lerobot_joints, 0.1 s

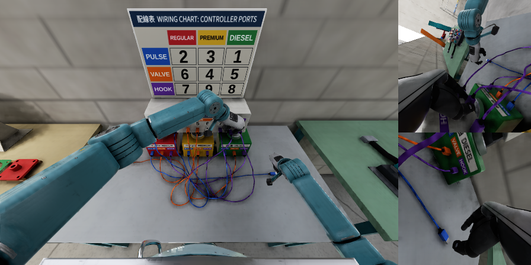R joints 3 31 -11 104 -1 -64 10, 449 -386 64, 3 -43 -90, 100 7 0, 16, tips 15 25 124, 15 69 125, 7 43 74. L joints 71 -2 -70 66 64 -55 -39, 533 -141 243, 39 -2 -92, 5 100 -1, 2, tips 16 -35 124, 16 -59 125, 7 -45 62. Torso joints 405. Base. Head 0 46. Camera 119 0 663, 69 0 -72, 0 -100 0
{"right_j1.pos": 3.1, "right_j2.pos": 30.7, "right_j3.pos": -11.3, "right_j4.pos": 103.9, "right_j5.pos": -1.1, "right_j6.pos": -64.1, "right_j7.pos": 10.2, "right_grip.pos": 16, "right_thumb_x.pos": 15.5, "right_thumb_y.pos": 25.3, "right_thumb_z.pos": 124.0, "right_index_x.pos": 15.3, "right_index_y.pos": 68.7, "right_index_z.pos": 125.3, "right_middle_x.pos": 6.6, "right_middle_y.pos": 43.4, "right_middle_z.pos": 74.2, "left_j1.pos": 71.5, "left_j2.pos": -2.3, "left_j3.pos": -70.5, "left_j4.pos": 65.7, "left_j5.pos": 64.2, "left_j6.pos": -55.2, "left_j7.pos": -39.0, "left_grip.pos": 2, "left_thumb_x.pos": 15.9, "left_thumb_y.pos": -35.3, "left_thumb_z.pos": 123.9, "left_index_x.pos": 15.7, "left_index_y.pos": -59.0, "left_index_z.pos": 124.9, "left_middle_x.pos": 6.8, "left_middle_y.pos": -44.9, "left_middle_z.pos": 62.5, "t1.pos": 405.4, "forward.pos": 0.0, "left.pos": 0.0, "turn_left.pos": 0.0, "pan.pos": 0.0, "tilt.pos": 46.0}

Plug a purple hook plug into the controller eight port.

{"right_j1.pos": 3.0, "right_j2.pos": 30.7, "right_j3.pos": -11.3, "right_j4.pos": 103.7, "right_j5.pos": -1.2, "right_j6.pos": -63.9, "right_j7.pos": 10.2, "right_grip.pos": 17, "right_thumb_x.pos": 15.8, "right_thumb_y.pos": 25.2, "right_thumb_z.pos": 123.7, "right_index_x.pos": 15.3, "right_index_y.pos": 68.4, "right_index_z.pos": 125.3, "right_middle_x.pos": 6.5, "right_middle_y.pos": 43.6, "right_middle_z.pos": 73.7, "left_j1.pos": 71.8, "left_j2.pos": -1.2, "left_j3.pos": -71.3, "left_j4.pos": 66.3, "left_j5.pos": 68.4, "left_j6.pos": -54.4, "left_j7.pos": -45.8, "left_grip.pos": 0, "left_thumb_x.pos": 15.3, "left_thumb_y.pos": -54.9, "left_thumb_z.pos": 116.4, "left_index_x.pos": 19.7, "left_index_y.pos": -39.5, "left_index_z.pos": 117.4, "left_middle_x.pos": 6.7, "left_middle_y.pos": -45.0, "left_middle_z.pos": 62.4, "t1.pos": 406.4, "forward.pos": 0.0, "left.pos": 0.0, "turn_left.pos": 0.0, "pan.pos": 0.0, "tilt.pos": 46.0}
